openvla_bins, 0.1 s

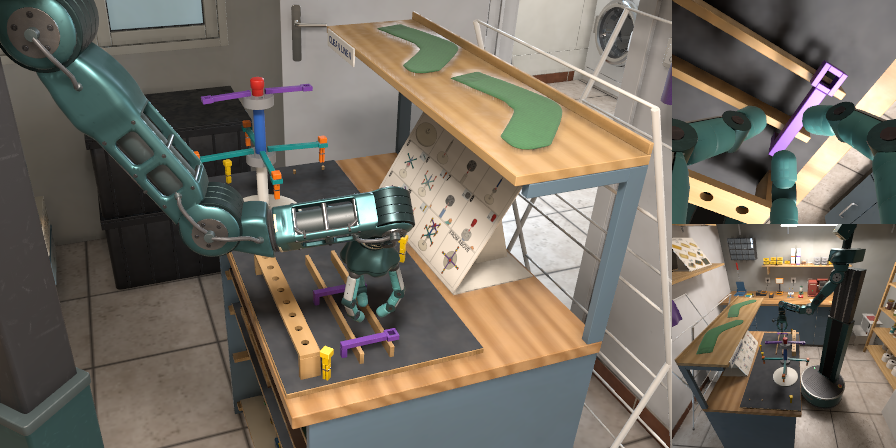R 56 146 1207, -1 86 52, 34 49 -81, 29, tips 0 -23 152, 20 12 153, -20 11 152. Base. Camera 834, 1 -86 -51

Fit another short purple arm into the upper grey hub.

130 136 128 128 129 128 51 128 128 128 128 128 128 128 128 128 128 128 128
